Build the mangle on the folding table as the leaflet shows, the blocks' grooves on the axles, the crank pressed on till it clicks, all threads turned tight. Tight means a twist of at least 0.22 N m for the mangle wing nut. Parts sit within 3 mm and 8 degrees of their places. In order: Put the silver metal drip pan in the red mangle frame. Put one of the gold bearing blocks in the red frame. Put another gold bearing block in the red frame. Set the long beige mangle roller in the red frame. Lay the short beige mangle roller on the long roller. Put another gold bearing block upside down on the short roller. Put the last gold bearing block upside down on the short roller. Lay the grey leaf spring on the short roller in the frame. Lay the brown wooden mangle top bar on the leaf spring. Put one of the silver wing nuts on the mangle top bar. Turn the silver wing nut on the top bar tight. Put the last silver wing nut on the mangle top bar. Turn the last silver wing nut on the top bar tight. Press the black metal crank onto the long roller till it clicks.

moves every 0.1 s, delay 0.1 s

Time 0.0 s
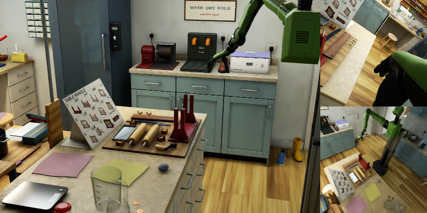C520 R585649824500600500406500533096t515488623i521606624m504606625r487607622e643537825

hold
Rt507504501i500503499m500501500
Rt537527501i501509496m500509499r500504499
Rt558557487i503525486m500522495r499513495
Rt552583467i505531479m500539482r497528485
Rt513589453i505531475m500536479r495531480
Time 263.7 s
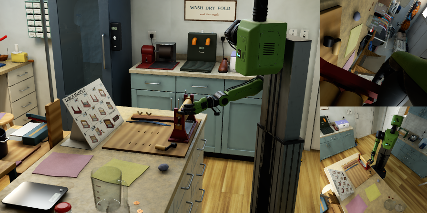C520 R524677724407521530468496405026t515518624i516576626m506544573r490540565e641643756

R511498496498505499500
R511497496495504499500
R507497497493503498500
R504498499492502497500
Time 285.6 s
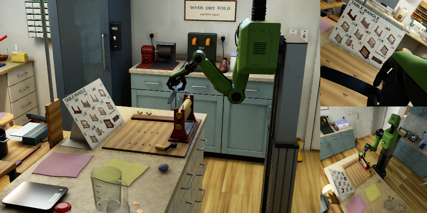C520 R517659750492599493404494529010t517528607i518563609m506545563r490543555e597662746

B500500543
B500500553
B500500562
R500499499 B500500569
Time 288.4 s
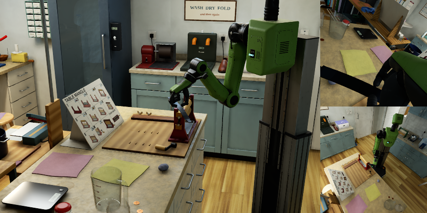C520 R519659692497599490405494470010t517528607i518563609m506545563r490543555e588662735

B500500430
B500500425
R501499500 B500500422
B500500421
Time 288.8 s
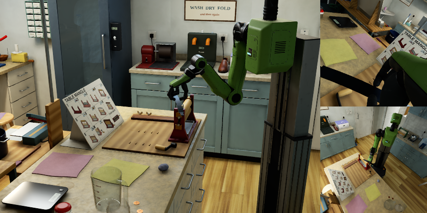C520 R518659717496599491401495491010t517528607i518563609m506545563r490543555e596662745

B500500421
B500500424
B500500429
B500500437
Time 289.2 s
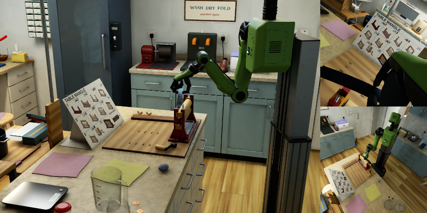C520 R524659743494599492401495514010t517528607i518563609m506545563r490543555e605662752

B500500446
B500500456
B500500467
R499500499 B500500480
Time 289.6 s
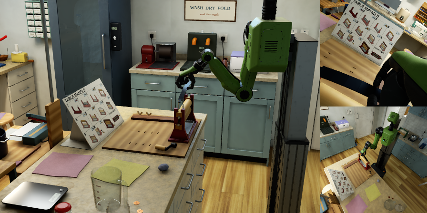C520 R531659759492599493404495529010t517528607i518563609m506545563r490543555e612662756

hold
R499499499
hold
R500499499
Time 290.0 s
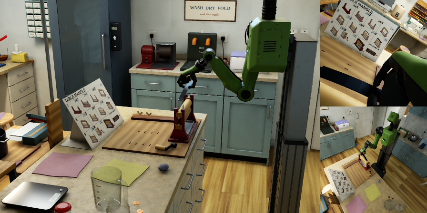C520 R532659761492599493405495531010t517528607i518563609m506545563r490543555e612662756

R500500499500500500500
hold
hold
R500500499
R498503496499499498500
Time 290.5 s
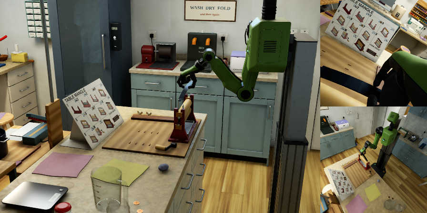C520 R532659761492599493405495531010t517528607i518563609m506545563r490543555e612662756

R496507492497499497500
R493510488495500496500
R492511487494501496500
R494510491496500497500
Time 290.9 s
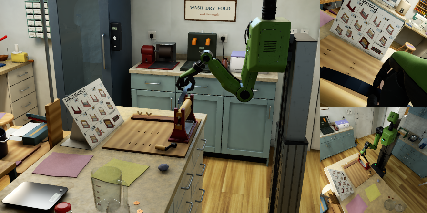C520 R529663757498599487405502531010t517528607i518563609m506545563r490543555e610661751

R497508495499498498500
R500505498500498498500
hold
hold
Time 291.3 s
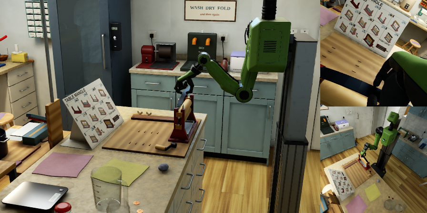C520 R529665755501599486404505529010t517528607i518563609m506545563r490543555e609661750

hold
hold
hold
Rt500506496i502488493
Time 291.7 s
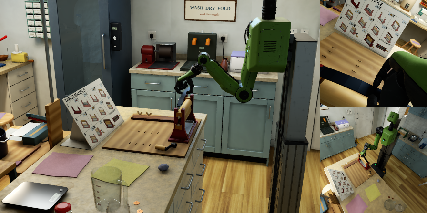C520 R529665755501599486404505529010t517528607i518563609m506545563r490543555e609661750

R501499501
hold
hold
R500500500
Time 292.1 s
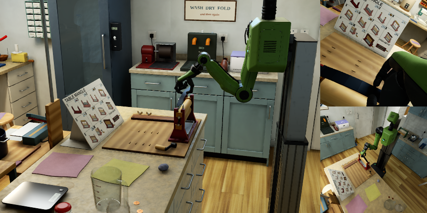C520 R529665756501599486404505529010t517528608i518562609m506545563r490543555e609661750

R499499501500500501500
R496495507501502503500
R493491516502505506500
R489485524503508509500
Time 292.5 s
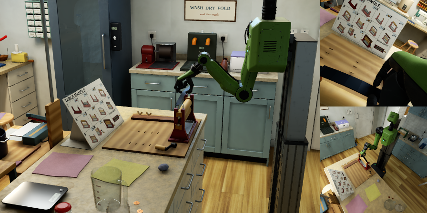C520 R527663759496599488405500532010t517528608i518562609m506545563r490543555e609661753

R487480530504509512500
R485475532504509514500
R486473531504509515500
R488473527503508514500
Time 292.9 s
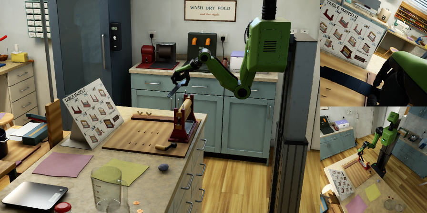C520 R520654772476597495412481544010t517528608i518562609m506545563r490543555e610660766

R491475522502506512500
R493479516502504510500
R495485512502503507500
R497492506
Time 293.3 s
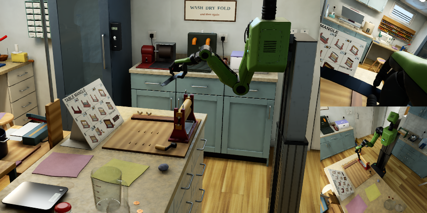C520 R517645779462593499419467549010t517528608i518562609m506545563r490543555e610658775

R499497502
R500499500500500501500
hold
R501500500500500500500
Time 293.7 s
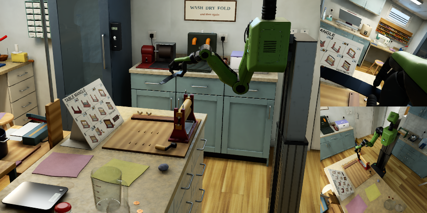C520 R516644780461592500420466549010t517528608i518562609m506545563r490543555e610657776

hold
B500500503
R500499499 B500500510
R500499499 B500500518
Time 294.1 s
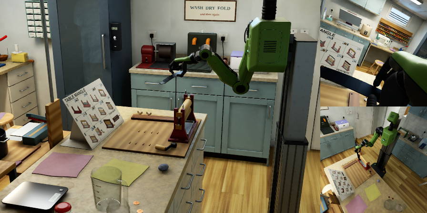C520 R516645779461592499419466548010t517528608i518562609m506545563r490543555e610657776

B500500525
B500500531
R499500499 B500500538
B500500544
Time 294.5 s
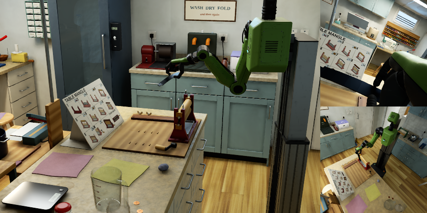C520 R510644768461592496415466541010t517528608i518562609m506545563r490543555e603657773

R500499499 B500500551
B500500557
R500499498 B500500562
B500500566
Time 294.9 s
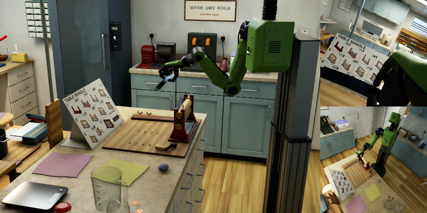C520 R501644747463592489410466527010t517528608i518562609m506545563r490543555e593657767

B500500571
B500500575
R500500499500500500500 B500500578
B500500581
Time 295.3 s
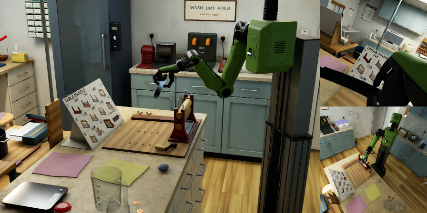C520 R495644717466592482406466507010t517528608i518562609m506545563r490543555e580657756

B500500584
B500500586
B500500587
B500500587
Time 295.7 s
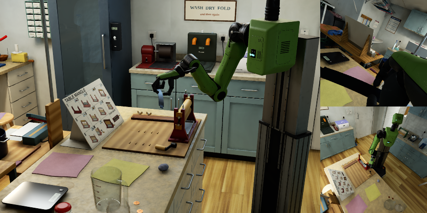C520 R497645682472592474407467483010t517528608i518562609m506545563r490543555e569657741

R501499500 B500500587
B500500587
B500500585
B500500584
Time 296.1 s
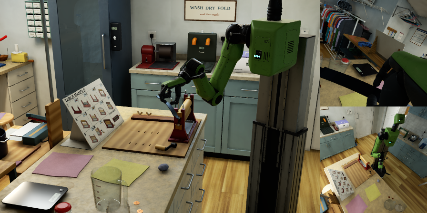C520 R507644648479592467415466460010t517528608i518562609m506545563r490543555e563657723

B500500581
B500500578
B500500575
B500500571
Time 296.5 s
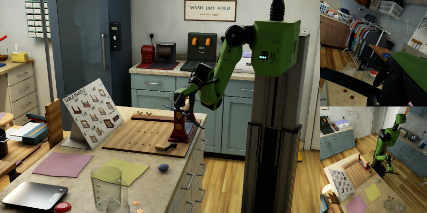C520 R524644620487592463426466442010t517528608i518562609m506545563r490543555e560657706

B500500566
B500500561
B500500555
R500499501 B500500549
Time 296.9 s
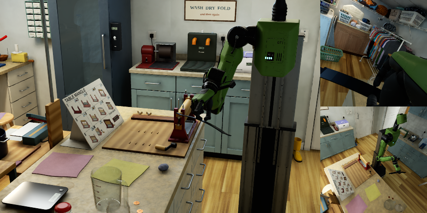C520 R541644601494592462438466429010t517528608i518562609m506545563r490543555e561657693

B500500543
B500500537
B500500530
B500500523
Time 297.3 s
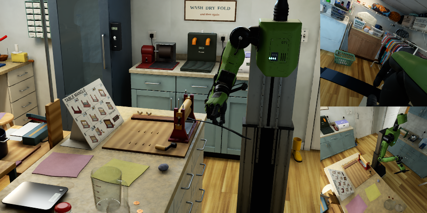C520 R554644592498592461446466423010t517528608i518562609m506545563r490543555e563657685

R500500501 B500500516
R499500501 B500500509
B498500503
B491500500
